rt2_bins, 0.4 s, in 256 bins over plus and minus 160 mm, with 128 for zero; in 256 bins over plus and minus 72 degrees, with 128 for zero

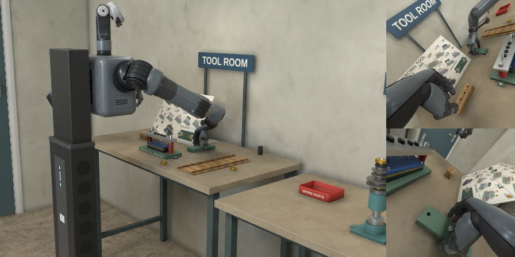R 611 9 826, 0 3 -100, 8 100 3, 58, tips 16 9 124, 27 85 125, 6 84 125, -13 40 67. L 438 388 1016, 0 0 -100, -89 46 0, 18, tips 17 -29 124, 25 -64 125, 6 -64 125, -13 -40 67. Base. Camera -891 -1736 1393, 62 75 -20, 77 -64 1

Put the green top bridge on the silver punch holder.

0 128 128 125 128 128 128 136 128 131 128 128 123 128 128 123 128 128 128 128 128 128 128 128 128 128 208 128 128 128 128 128 128 128 128 128 128 128 128 128 128 128
